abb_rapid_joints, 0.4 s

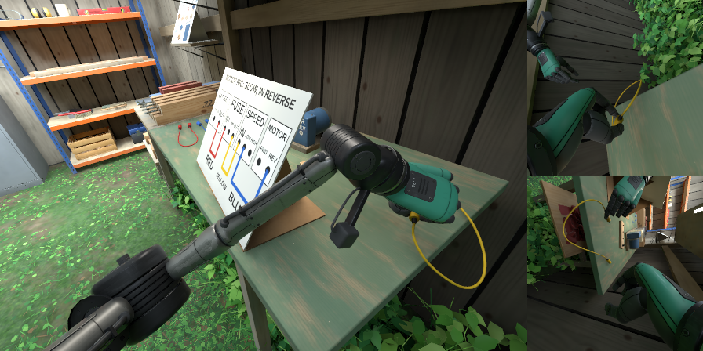R joints 63 80 -26 102 98 -60 -68, 606 -382 136, 60 -22 -77, 33 94 -1, 16, tips 15 25 124, 15 69 125, 6 43 74, -10 40 66, -22 39 60. L joints 76 12 -51 96 58 -68 -55, 592 -116 57, 61 -15 -77, 25 97 0, 4, tips 15 -33 124, 16 -59 126, 7 -44 65, -10 -43 58, -22 -41 52. Torso joints 112. Base. Head 17 15. Camera 231 27 359, 79 28 -54, 28 -96 -9
T_ROB_R: MoveAbsJ [62.6,80.0,-25.6,102.3,98.3,-59.6,-68.4], vmax, fine, tool0;
T_ROB_R: g_MoveTo 16.4;
T_ROB_R: Set_thumb [15.0,24.6,124.0];
T_ROB_R: Set_index [15.0,68.9,125.5];
T_ROB_R: Set_middle [6.2,43.0,73.8];
T_ROB_R: Set_ring [-10.2,40.1,66.1];
T_ROB_R: Set_little [-21.7,38.7,60.0];
T_ROB_L: MoveAbsJ [75.6,12.5,-50.7,95.7,57.6,-67.9,-55.1], vmax, fine, tool0;
T_ROB_L: g_MoveTo 3.8;
T_ROB_L: Set_thumb [15.2,-32.8,124.0];
T_ROB_L: Set_index [15.6,-59.0,126.2];
T_ROB_L: Set_middle [6.6,-44.2,65.2];
T_ROB_L: Set_ring [-10.4,-42.6,58.1];
T_ROB_L: Set_little [-21.8,-41.5,52.2];
Set_torso [112.4];
Set_base [0.0,0.0,0.0];
Set_head [17.2,15.5];

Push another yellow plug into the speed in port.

T_ROB_R: MoveAbsJ [62.6,80.1,-25.6,102.3,98.4,-59.5,-68.4], vmax, fine, tool0;
T_ROB_R: Set_thumb [15.2,24.6,124.0];
T_ROB_R: Set_index [14.9,69.1,124.8];
T_ROB_R: Set_middle [6.1,43.0,73.9];
T_ROB_R: Set_ring [-10.3,40.1,66.6];
T_ROB_R: Set_little [-21.4,38.7,60.1];
T_ROB_L: MoveAbsJ [75.5,11.2,-51.5,95.4,57.2,-67.6,-54.8], vmax, fine, tool0;
T_ROB_L: g_MoveTo 0.0;
T_ROB_L: Set_thumb [15.4,-39.6,122.1];
T_ROB_L: Set_index [16.2,-51.8,123.6];
T_ROB_L: Set_middle [6.6,-44.2,65.4];
T_ROB_L: Set_ring [-10.5,-42.6,58.3];
T_ROB_L: Set_little [-21.1,-40.7,51.9];
Set_base [5.0,1.5,0.9];
